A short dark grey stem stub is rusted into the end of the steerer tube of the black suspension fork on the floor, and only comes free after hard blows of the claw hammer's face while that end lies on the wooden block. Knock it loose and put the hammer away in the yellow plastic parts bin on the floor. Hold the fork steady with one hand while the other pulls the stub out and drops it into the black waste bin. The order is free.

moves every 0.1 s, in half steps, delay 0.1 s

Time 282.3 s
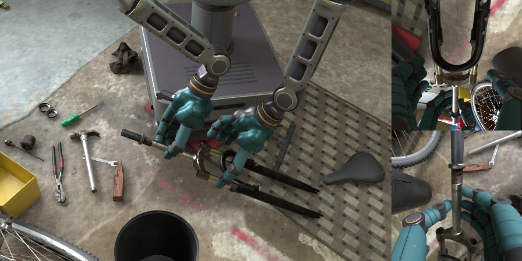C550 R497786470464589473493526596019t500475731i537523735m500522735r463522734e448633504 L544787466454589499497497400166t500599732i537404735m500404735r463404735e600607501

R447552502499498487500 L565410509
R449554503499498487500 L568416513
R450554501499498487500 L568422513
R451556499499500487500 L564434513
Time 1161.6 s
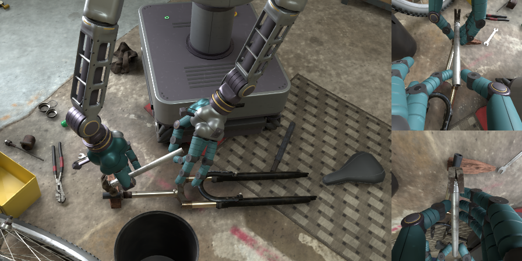C550 R465812459530594512463500593015t500473731i537516734m500515735r463515734e462632497 L505798476445581479464500593016t500523731i537377732m500479734r463377732e580619505

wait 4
R500492500
hold
hold
R500492500 Lt500496499m500507498
Lt500500499m500501500
Lt500501500m500499500
R500492500 Lt500502500m500498500
Lt500502500m500498500
Lt500503500m500498500
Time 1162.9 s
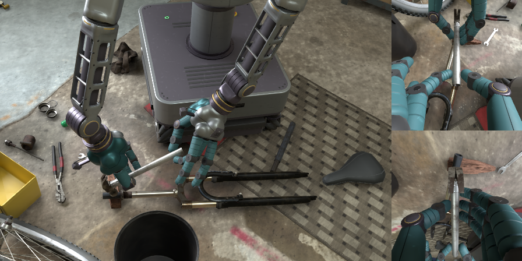C550 R465812459530594512463500593015t500473731i537516734m500515735r463515734e462632497 L505798476445581479464500593020t500525732i537376732m500477735r463376732e580619505

Lt500503500m500497500
Li500495498r500495498
Lt500502500i500480489r500480489
Li500478488m500499500r500478488
L498496499502500494500i500478487r500478487
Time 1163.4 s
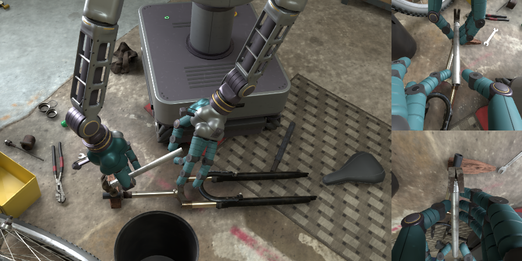C550 R465812459531594512463500593014t500473731i537516734m500515735r463515734e462632497 L505798476445581479464500593027t500529732i537365727m500474735r463365727e580619505

L496494498508500481500t500501500i500482488r500482488
L494492498510500471500i500484488r500484488
L492490499511500468500i500487490r500487490
R499492502 L493492501512500466500r500492493
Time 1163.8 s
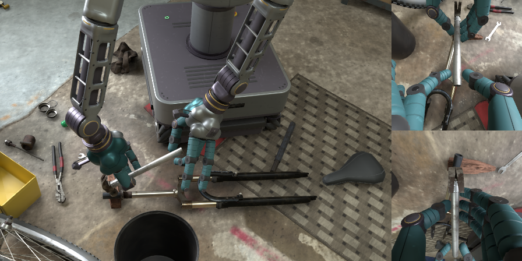C550 R465812459531594512463500593014t500473731i537516734m500515735r463515734e462632497 L505798476456588483464500593028t500530732i537342712m500473735r463342712e571614503

L493492497512500466500
R500492500 L493492497512502466500
L492494499512502466500r500499499
L494494498509500473500i500500499
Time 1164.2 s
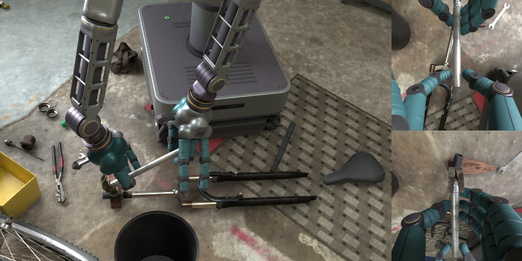C550 R465812459531594512463500593014t500473731i537516734m500515735r463515734e462632497 L504798476476597491464500593028t500530732i537336707m500473735r463337707e554607504

L497494501504500484500
Li500499499
L501496503
Lt500495500m500505500
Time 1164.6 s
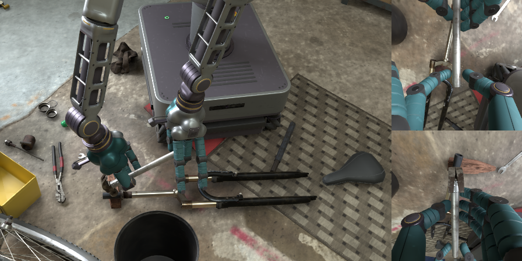C550 R465812459531594512463500593014t500473731i537516734m500515735r463515734e462632497 L504797476486599495464500593028t500530732i537341711m500473735r463336706e548607506

hold
Lt500495500m500505500
Lt500495500m500505500
Lt500495500m500505500
Lt500498499i500498498m500505498
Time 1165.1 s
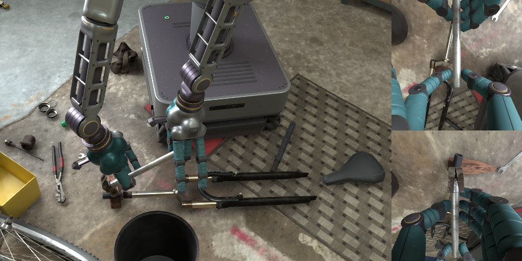C550 R465812459531594512463500593014t500473731i537516734m500515735r463515734e462632497 L504797476486599494464500593018t500524732i537338709m500478735r463336706e547607506

Lt500492497i500502502m500514494r500505505
Lt500486494i500507506m500523490r500509508
Lt500484493i500511509m500525489r500510508
Lt500483493i500512509m500526489r500510508
Li500510507r500510508
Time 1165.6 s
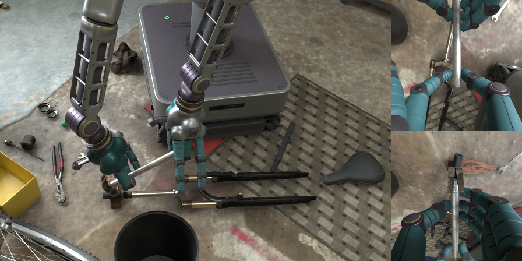C550 R465812459531594512463500593014t500473731i537516734m500515735r463515734e462632497 L504797476486599494464500593014t500523731i537345715m500481734r463344713e548607506

Lt500483493i500506504m500527488r500511507
Rm500488495 Li500501501r500511507
Lt500487495m500521491r500506504
Lt500496499i500497498m500507498r500496498
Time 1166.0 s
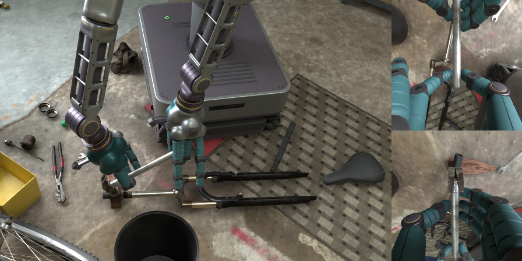C550 R465812459531594512463500593014t500473731i537516734m500515735r463515734e462632497 L504797476486599494464500593013t500522731i537361726m500481734r463357722e547607506

Lt500501500m500499500r500492496
Lt500501500m500499500
Lt500502500m500499500
Lt500502499m500499499
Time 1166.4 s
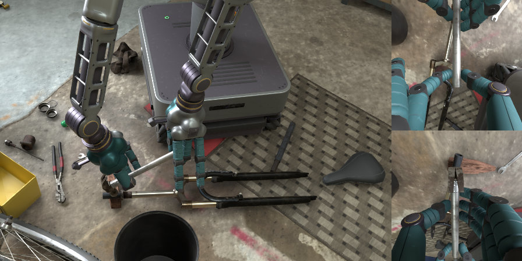C550 R465812459531594512463500593014t500472731i537516734m500515735r463515734e462632497 L504797476486599494464500593018t500524732i537358724m500478735r463350719e547607506

Lt500505500i500496498m500495500r500498498
Lt500506500i500487491m500494500r500492493
Lt500504500i500489492r500489491
Lt500502500i500491494m500498500r500489491
Li500487489r500493494
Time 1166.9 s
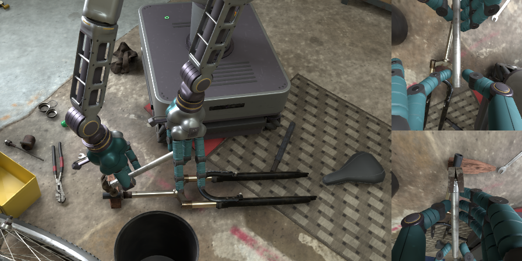C550 R465812459531594512463500593014t500472731i537516734m500515735r463515734e462632497 L504797476486599494464500593028t500530731i537351719m500473735r463344714e547607506

L500494500i500489490r500496496
L498490499t500498501i500489491m500503500r500497497
Lt500496500m500505500
L499494502
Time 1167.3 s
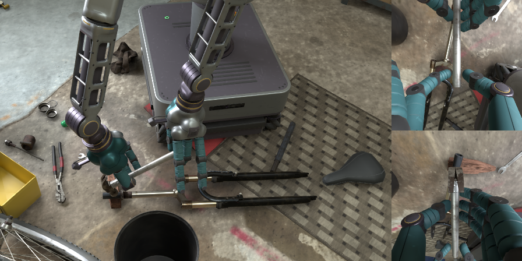C550 R465812459531594512463500593014t500472731i537516734m500515735r463515734e462632497 L504797476486599494464500593028t500530731i537342713m500473735r463337707e547606506

Lt500495500m500505500
Lt500496500m500505500
Lt500496500m500505500
Lt500497499i500501501m500506498r500501501
Lt500490496i500507506m500517493r500508507
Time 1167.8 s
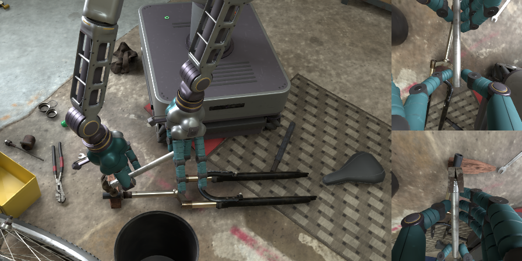C550 R465812459531594512463500593014t500472731i537516734m500515735r463515734e462632497 L504797476486599494464500593018t500525732i537336707m500478735r463336707e547606505

Lt500484493i500510508m500527488r500510508
Lt500482492i500510508m500528487r500510508
Lt500481492i500510508m500529487r500510508
Lt500482493i500510507r500510507
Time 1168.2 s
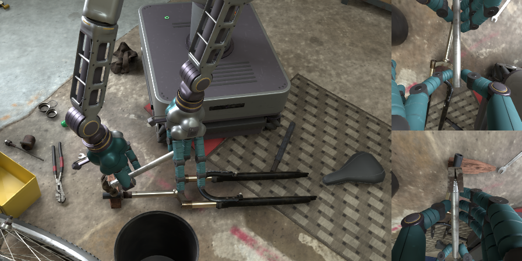C550 R465812459531594512463500593014t500472731i537516734m500515735r463515734e462632497 L503797476486599494464500593015t500523731i537346715m500480734r463346715e547606505

Li500511507r500511507
Li500511507r500511507
Li500511507r500511506
Li500511506r500511506
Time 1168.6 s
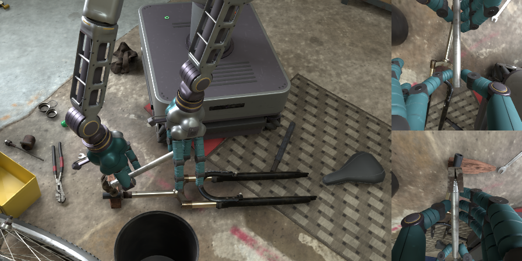C550 R465812459531594513463500593014t500472731i537516734m500515735r463515734e462632497 L503797476486599494464500593015t500523731i537359723m500480734r463359724e547606505

Lt500491497i500503501m500515495r500502501
Lt500499500i500493496m500501500r500493496
Lt500501500i500491495m500499500
Lt500502500m500499500
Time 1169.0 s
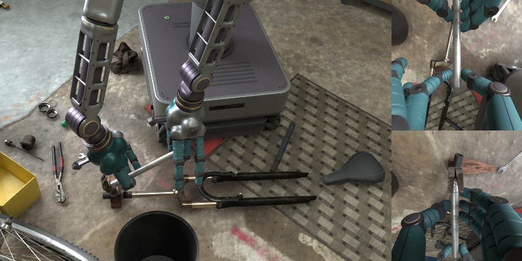C550 R465812459531594512463500593014t500472731i537516734m500515735r463515734e462632497 L504797476486599494464500593017t500524732i537361725m500479735r463361725e547606505

Lt500502499m500499499
Lt500502499m500498499
Lt500504499m500497499
Lt500503500m500497500
Lt500501500i500496497m500497500r500496498
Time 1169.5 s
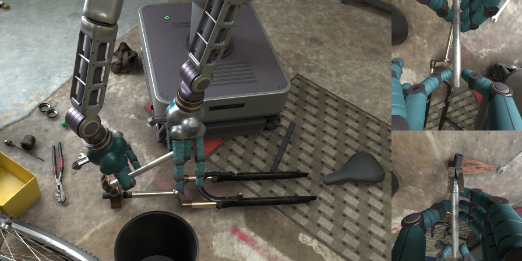C550 R465812459531594512463500593014t500472731i537516734m500515735r463515734e462632497 L504797476486599494464500593024t500528731i537358723m500476734r463358723e547606505

Lt500500501i500487491r500487492
Lt500501501i500484488r500484489
L499494502i500485489r500486489
Lt500496500i500489491m500504500r500489491
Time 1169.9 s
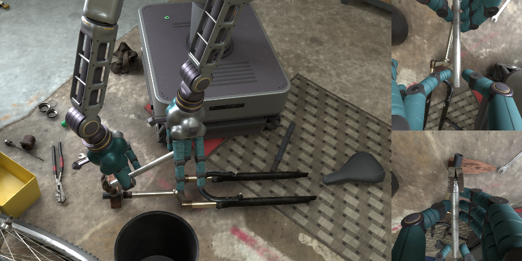C550 R465812459531594512463500593014t500472731i537516734m500515735r463515734e462632497 L504797476486599494464500593027t500529732i537345714m500473734r463344714e547606505

L500494500t500496500
Lt500496500
Lt500496500m500504500
Lt500496500m500504500
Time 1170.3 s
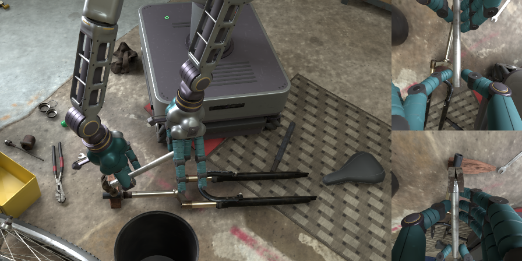C550 R465812459531594512463500593014t500472731i537516734m500515735r463515734e462632497 L503796476486599494464500593021t500526732i537336707m500477734r463336707e547606505

Lt500498499m500504498r500501501
Lt500491496i500507506m500515494r500505504
Lt500485493i500510508m500525489r500510508
Lt500483493i500510508m500527489r500510508
Lt500483493i500510508r500510508
